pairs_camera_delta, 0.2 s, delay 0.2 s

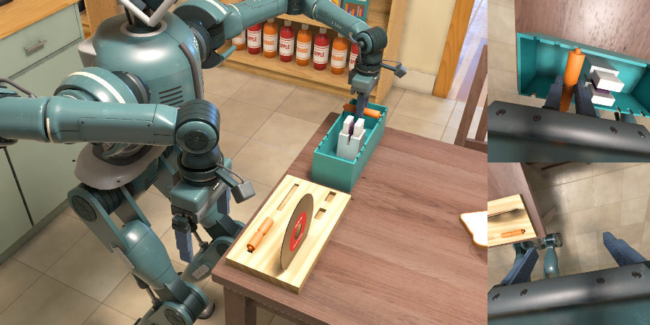R -63 112 872, 1 78 62, -46 56 -69, 110. L 330 -148 1472, 1 78 62, -48 55 -68, 21. Base. Camera 929, -1 -78 -62

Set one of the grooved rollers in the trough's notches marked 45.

R: position x=+0 y=+0 z=+0 | L: position x=-2 y=+6 z=+5 rotation rx=-0.1 ry=+0.1 rz=-0.1 grip=-6
